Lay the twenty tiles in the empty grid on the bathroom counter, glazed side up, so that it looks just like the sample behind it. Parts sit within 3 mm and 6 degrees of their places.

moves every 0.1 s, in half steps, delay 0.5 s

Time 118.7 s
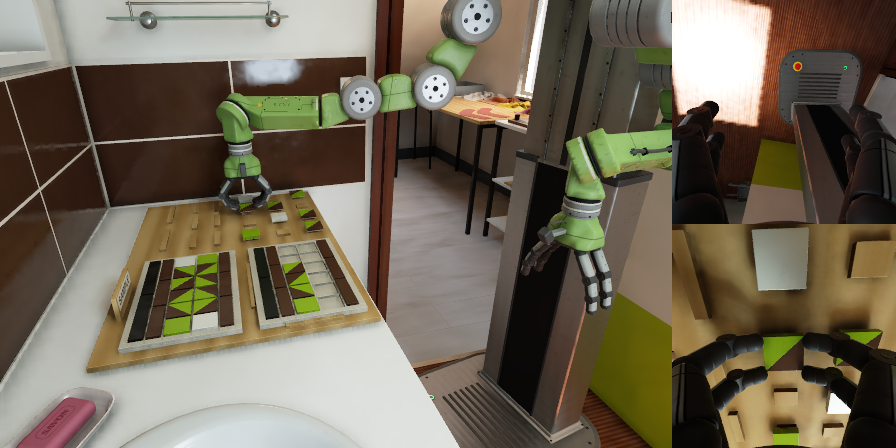C524 R439608516500600500597500524034t518474630i518524630m482525630r482475630e517538517 L609615424500600500458500591126t518574647i518426647m482426647r482574647e678548459

R553500405496562499500
R551500406496562499500
R551500404496562499500
R551498404496562499500
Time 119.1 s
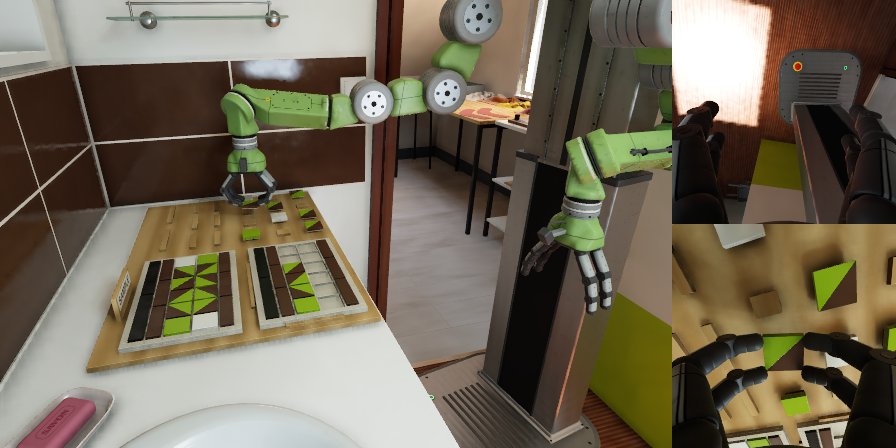C524 R447602501499600499600501492034t518474630i518524630m482525630r482475630e525542511 L609615424500600500458500591126t518574647i518426647m482426647r482574647e678548459

R553500405494562498500
R553500405494562498500
R552504407494562498500
R549508410494560498500
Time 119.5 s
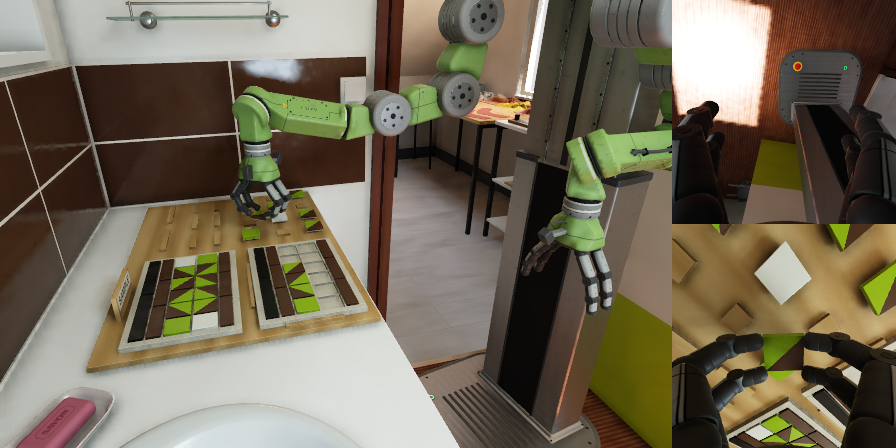C524 R457602480498600497586501449034t518474630i518524630m482525630r482475630e533548504 L609615424500600500458500591126t518574647i518426647m482426647r482574647e678548459

R540520428496548499500
R529528449496534499500
R514520475496518499500
R505506493
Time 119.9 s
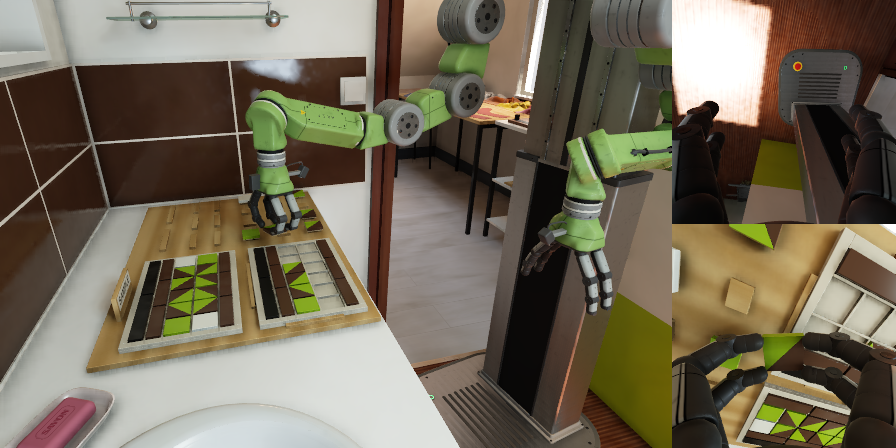C524 R468602460497600496555498417034t518475630i518524630m482525630r482475630e538552497 L609615424500600500458500591126t518574647i518426647m482426647r482574647e678548459

hold
hold
hold
hold
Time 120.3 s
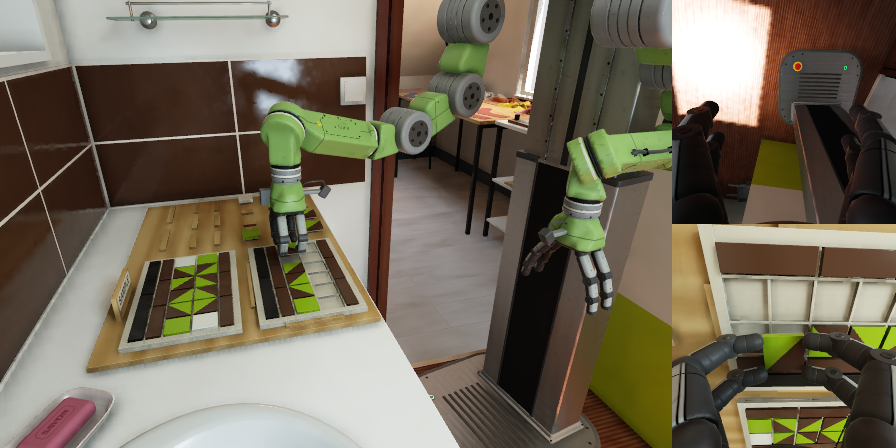C524 R476607446497600495527496404034t518475630i518524630m482525630r482475630e540555493 L609615424500600500458500591126t518574647i518426647m482426647r482574647e678548459

R500498504
hold
hold
hold
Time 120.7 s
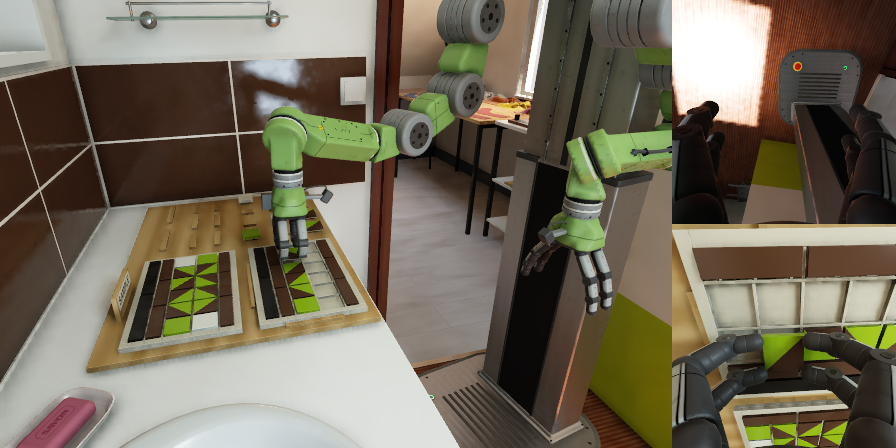C524 R475607446497600494526495404034t518475630i518524630m482525630r482475630e540555493 L609615424500600500458500591126t518574647i518426647m482426647r482574647e678548459

R502506501
R501512503499502497500
R501512503
R500508504
R501504503505500498500
